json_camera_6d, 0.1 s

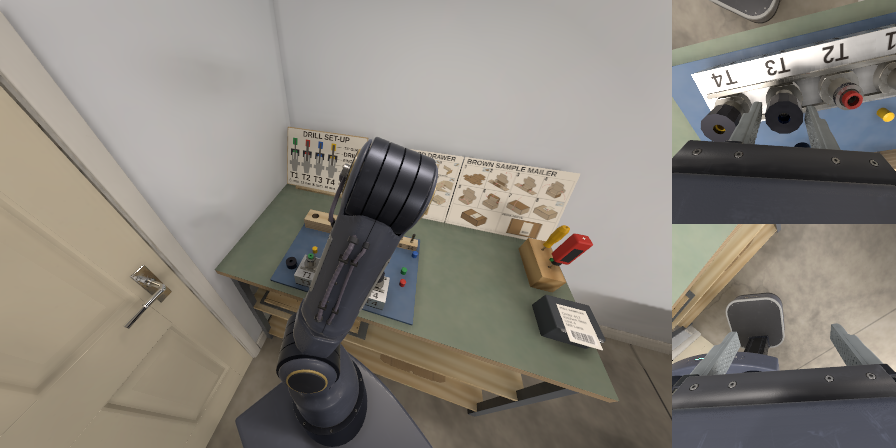R 503 323 243, 0 71 71, 59 57 -57, 110. L 61 141 736, 0 71 71, -81 -41 41, 51. Base. Head 54 45. Camera 1598, 0 -71 -71
{"right": {"position": [0.503, 0.323, 0.243], "rotation": [0.804, -0.419, 0.421, 0.594, 0.568, -0.569], "gripper": 0.110}, "left": {"position": [0.061, 0.141, 0.736], "rotation": [-0.583, 0.575, -0.574, -0.813, -0.412, 0.412], "gripper": 0.051}, "base": [0.000, 0.000, 0.000], "head": [0.934, 0.784]}

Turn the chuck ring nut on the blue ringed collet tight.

{"right": {"position": [0.503, 0.323, 0.243], "rotation": [0.804, -0.420, 0.420, 0.594, 0.569, -0.569], "gripper": 0.110}, "left": {"position": [0.060, 0.142, 0.736], "rotation": [-0.524, 0.602, -0.602, -0.851, -0.371, 0.370], "gripper": 0.011}, "base": [0.000, 0.000, 0.000], "head": [0.932, 0.783]}
